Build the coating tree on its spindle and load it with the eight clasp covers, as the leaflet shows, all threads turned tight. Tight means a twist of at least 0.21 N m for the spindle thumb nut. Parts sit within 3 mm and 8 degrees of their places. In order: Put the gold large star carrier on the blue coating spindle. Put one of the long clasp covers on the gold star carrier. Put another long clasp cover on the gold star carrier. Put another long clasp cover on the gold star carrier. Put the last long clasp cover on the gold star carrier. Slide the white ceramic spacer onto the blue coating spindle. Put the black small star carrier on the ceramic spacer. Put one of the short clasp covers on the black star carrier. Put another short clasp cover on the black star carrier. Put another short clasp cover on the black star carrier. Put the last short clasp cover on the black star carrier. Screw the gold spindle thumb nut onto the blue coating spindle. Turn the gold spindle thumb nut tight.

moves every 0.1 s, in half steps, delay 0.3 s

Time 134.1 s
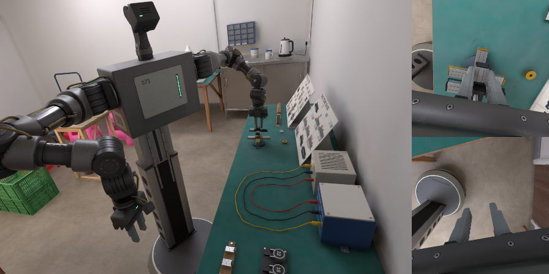C528 R424649372500600500474500403033e372555355 L555675584500600500596500471021e521568619

hold
hold
L502488501
L505466503
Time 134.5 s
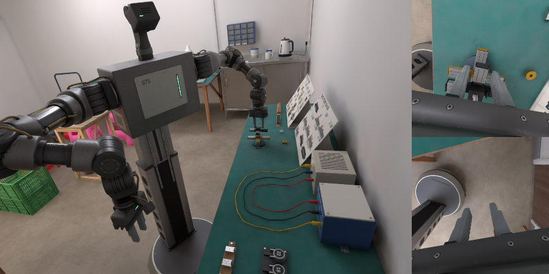C528 R424649372500600500474500403033e372555355 L555675584500600500596500471037e522568619

L523454512
L554456531499498502500e508484498
L580468542499496502500e527494487
L594482550500494500500e540496480
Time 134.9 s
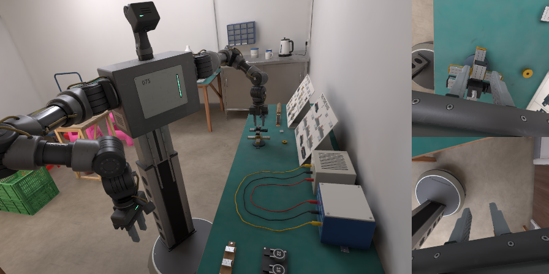C528 R424649372500600500474500403033e372555355 L558669585500600500596499471037e521566620

L597498552500492500500e553500472
L597508552502492501500e561504462
L591524546503494499500
L581548543501494498500
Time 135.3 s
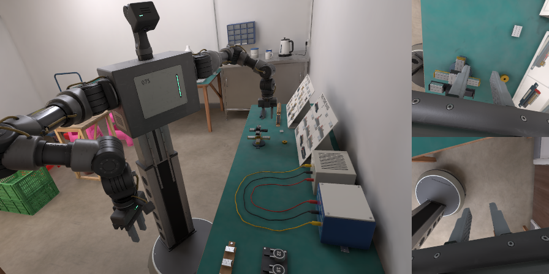C528 R424649372500600500474500403033e372555355 L576665595499600499597500475037e528565616

L567566536501494498500e585504430
L547576527502496496500e586500423
L526574516e569506426
L510560507e550518440
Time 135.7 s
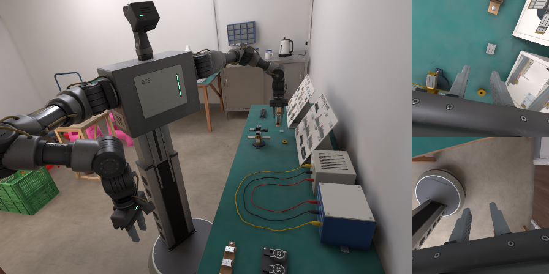C528 R424649372500600500474500403033e372555355 L594674604499600499598501480037e545566603

L499540502500500500500
L495518502
hold
L497502501
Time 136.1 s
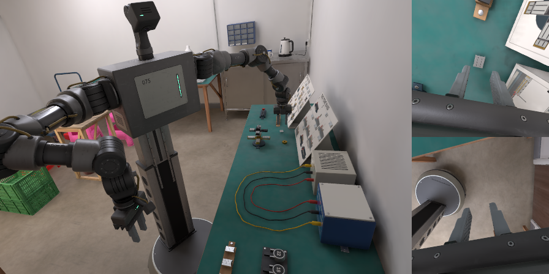C528 R424649372500600500474500403033e372555355 L597687606499600500598500480037e557568590

hold
hold
L500516500
L500534500503500499500
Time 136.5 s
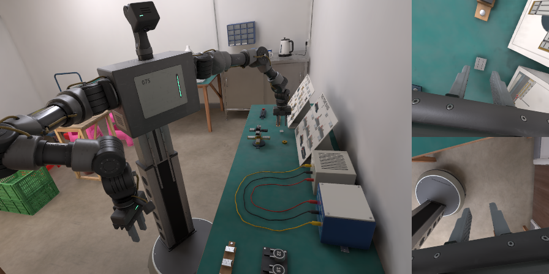C528 R424649372500600500474500403033e372555355 L597688606500600499598500480037e557569590

L498544499
L500542500e504544484
L499534502e499536488
L498524504e500528491
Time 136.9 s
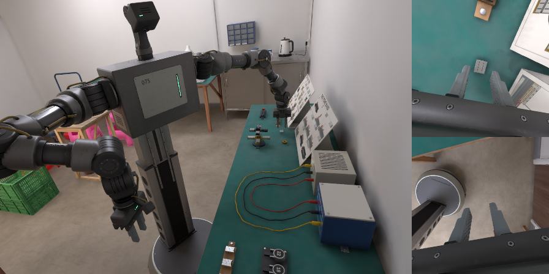C528 R424649372500600500474500403033e371555355 L597694606500600501598500480037e560574585

L498514499
L498504499
hold
hold
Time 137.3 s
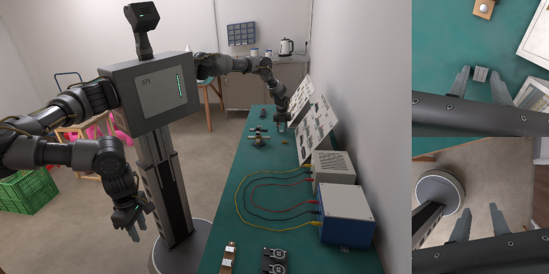C528 R424649372500600500474500403033e372555355 L597699606500600501598500480037e559580583

hold
hold
L500500500498500499463
hold
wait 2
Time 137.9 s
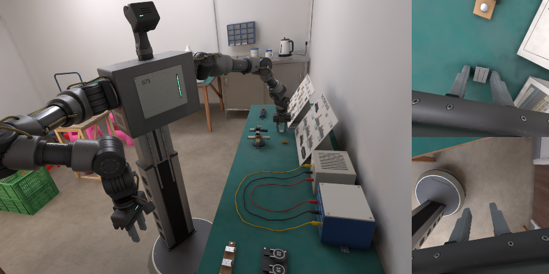C528 R424649372500600500474500403033e372555355 L597699606500600500598500480037e559580583

hold
hold
L499490502
L499470502
L498446499500494500500
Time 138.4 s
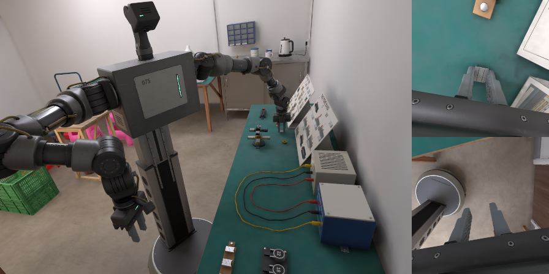C528 R424649372500600500474500403033e372555355 L597699606500600500598500480021e559580583

L496422495499480502500
L490410493497464501500
L484410487499448502500
L475416478499438502500
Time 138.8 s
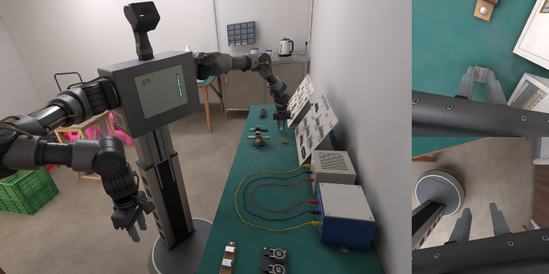C528 R424649372500600500474500403033e372555355 L597691606501600500599499484021e556569590

L467426469499436502500
L456438459499436502500
Re499500502 L448452448499436502500e470450523
L441468441499434502500
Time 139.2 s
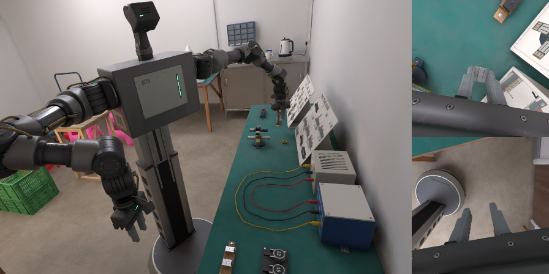C528 R424649372500600500474500403033e372555355 L592673602501600499597499523021e544560605

L435484439499434502500
L437494435498434499500
L436502437499436502500
L437508439499442502500
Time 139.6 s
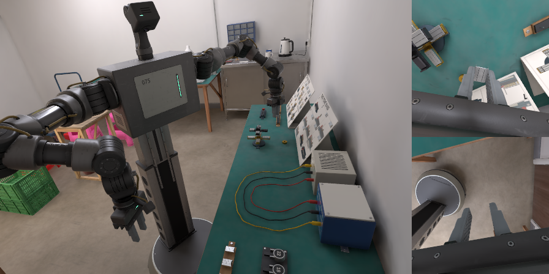C528 R424649372500600500474500403033e372555355 L581664592501600500576500565021e537553610

L440512443499450502500
L453518452497466501500
L468524467499484502500e509514496
L482522483500496500500
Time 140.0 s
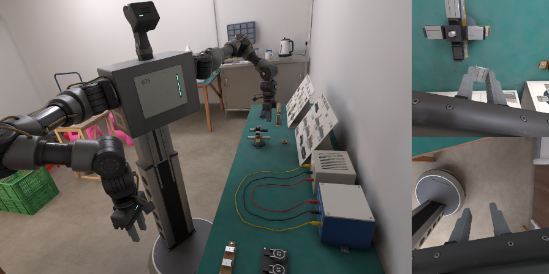C528 R424649372500600500474500403033e372555355 L567665578501600500540500591021e536553611

L494512494
hold
hold
hold
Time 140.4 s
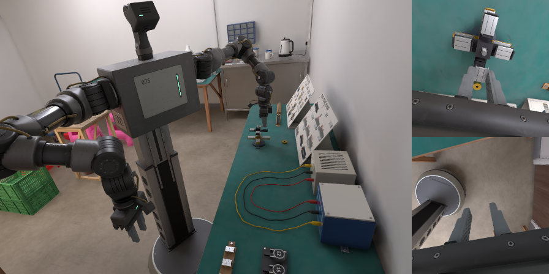C528 R424649372500600500474500403033e372555355 L561669572500600500530500595021e538556610

L501510498
L504520497500498500500
L504522497
L500518500
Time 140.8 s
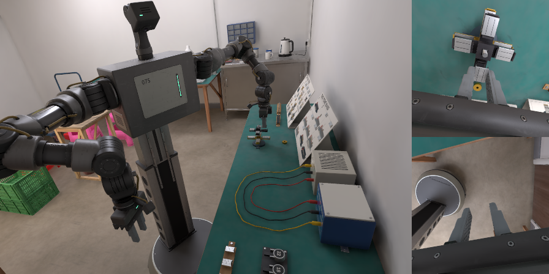C528 R424649372500600500474500403033e372555355 L561670572501600500530500595021e538556609

L498516499
L498514499
L500508500
hold
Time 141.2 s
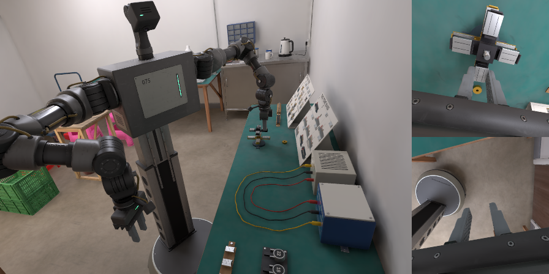C528 R424649372500600500474500403033e372555355 L562674572500600500529500596021e541557607

hold
L500502500500500500523
hold
hold
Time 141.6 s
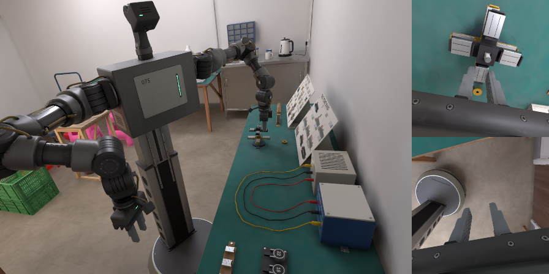C528 R424649372500600500474500403033e372555355 L562675572500600500529500596021e542558607

hold
L500496500
L500476500
L503458499502502501500
